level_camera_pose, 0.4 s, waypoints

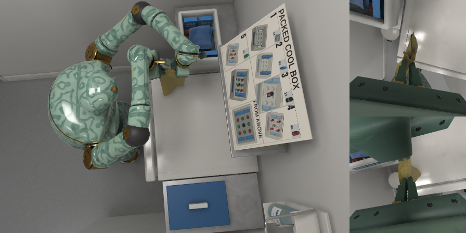R -56 1040 426, 36 93 9, 9 6 -99, 4. L 11 1042 429, -18 98 5, 9 7 -99, 8. Base. Camera 1277, 0 98 21, 100 0 0
R486760356536593509509506401004 L503761357482598505509507401008 B500500500

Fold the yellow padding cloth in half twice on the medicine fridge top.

R487765347535593511509508401002 L504766347482598508508509401004
